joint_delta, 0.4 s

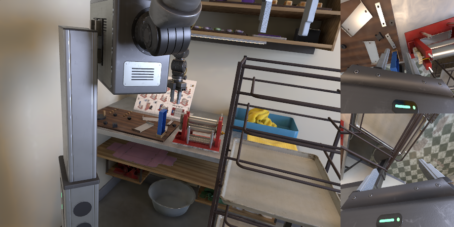R joints 9 140 20 125 -76 56 138, 300 -414 1451, 0 0 -100, 0 -100 0, 110. L joints 89 51 -111 102 -69 -5 -22, 482 383 1024, 1 0 -100, 31 -95 0, 42. Torso joints 925. Base. Camera -226 -862 1423, 46 83 -32, 89 -45 10

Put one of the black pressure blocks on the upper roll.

R499500500500500499500500 L398571503438582464618500 B500500500
